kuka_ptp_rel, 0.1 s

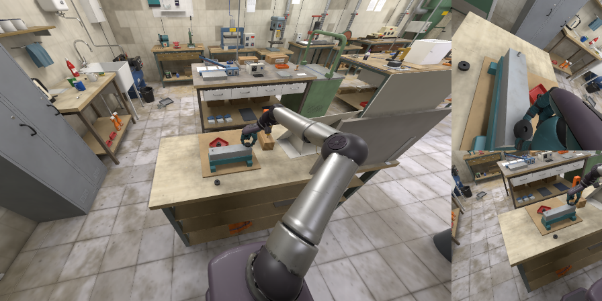R joints 51 56 57 68 -10 64 -74, 623 -103 149, -1 0 -100, 43 90 -1, 15, tips 14 25 124, 15 65 125, 7 44 65, -10 41 58, -21 40 52. Torso joints 679. Base. Camera 23 136 709, 71 -14 -69, -19 -98 0

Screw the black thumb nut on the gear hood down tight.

PTP_REL {A1 -2.66, A2 -5.39, A3 -5.50, A4 4.94, A5 0.59, A6 -8.19, A7 11.72}
GRIP(0.6)
SET_thumb({thumb_x 1.5, thumb_y 0.7, thumb_z 0.8})
SET_middle({middle_x 0.1, middle_y 1.0, middle_z -0.8})
SET_ring({ring_x 0.1, ring_y 0.8, ring_z -1.8})
